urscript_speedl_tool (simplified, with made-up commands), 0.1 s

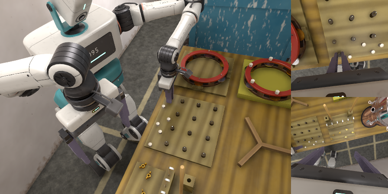R -156 502 287, 0 100 0, -69 0 -72, 128. L 26 800 652, 0 100 0, -38 0 -92, 14. Base. Camera 820, -8 76 64, 99 11 0

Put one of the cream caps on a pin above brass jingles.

right: speedl(in_tool([0.000, 0.000, 0.000, 0.00, 0.00, 0.00]), a=5)
right: rq_move(0)
left: speedl(in_tool([0.037, -0.048, -0.125, 0.00, 0.00, 0.00]), a=5)
left: rq_move(254)
set_base([0.000, 0.000, 0.00])
